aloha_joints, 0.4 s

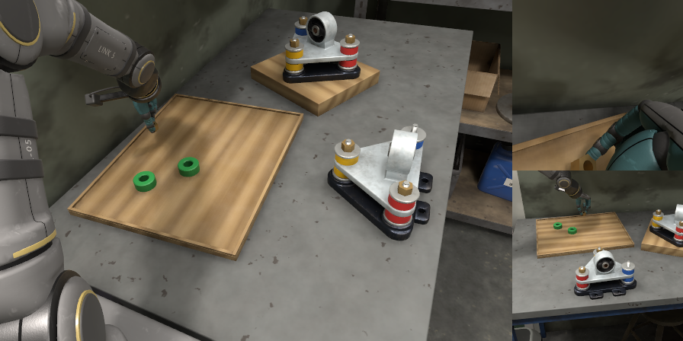R joints -36 31 -13 99 39 16 -40, 524 251 50, 0 0 -100, 84 54 0, 7, tips 13 24 104, 13 50 105, 6 37 55. Torso joints 531. Base. Camera 12 -246 516, 66 34 -67, 41 -91 -6
[-0.636, 0.547, -0.235, 1.729, 0.680, 0.286, -0.694, 0.09, 0.013, 0.024, 0.104, 0.013, 0.050, 0.105, 0.006, 0.037, 0.055, 0.531, 0.000, 0.000, 0.000]

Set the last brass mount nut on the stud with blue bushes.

[-0.336, 0.463, -0.144, 1.781, 0.752, 0.371, -0.940, 0.00, 0.014, 0.034, 0.101, 0.015, 0.041, 0.102, 0.006, 0.038, 0.053, 0.531, 0.000, 0.000, 0.000]
